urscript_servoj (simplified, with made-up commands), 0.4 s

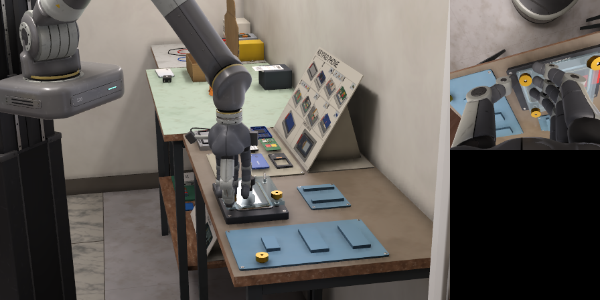R joints 24 48 37 117 136 -39 131, 522 65 862, 0 0 -100, -36 93 0, 29, tips 0 -27 176, 30 23 177, 0 26 178, -30 22 177. Torso joints 831. Camera 1349 -1352 1523, -48 81 -32, 86 50 -2
servoj([0.4180, 0.8370, 0.6507, 2.0468, 2.3748, -0.6814, 2.2817])
rq_move(206)
set_thumb([0.000, -0.027, 0.176])
set_index([0.030, 0.023, 0.177])
set_middle([0.000, 0.026, 0.178])
set_ring([-0.030, 0.022, 0.177])
set_torso([0.831])

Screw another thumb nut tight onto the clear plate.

servoj([0.5695, 0.9560, 0.8468, 2.0420, 2.2104, -0.8546, 1.5790])
set_index([0.030, 0.025, 0.178])
set_ring([-0.030, 0.025, 0.178])
